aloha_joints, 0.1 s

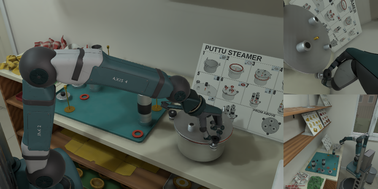R joints 16 3 111 24 -35, 564 -148 141, 8 -38 -92, 98 20 1, 12, tips 15 28 124, 15 65 125, 7 45 63. Torso joints 474. Base. Camera 60 -690 781, 35 75 -56, 90 -43 -2
[0.273, 0.046, 1.935, 0.414, -0.604, 0.12, 0.015, 0.028, 0.124, 0.015, 0.065, 0.125, 0.007, 0.045, 0.063, 0.474, 0.000, 0.000, 0.000]

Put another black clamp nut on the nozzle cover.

[0.273, 0.050, 1.945, 0.399, -0.604, 0.00, 0.016, 0.038, 0.122, 0.017, 0.056, 0.123, 0.007, 0.045, 0.063, 0.474, 0.000, 0.000, 0.000]
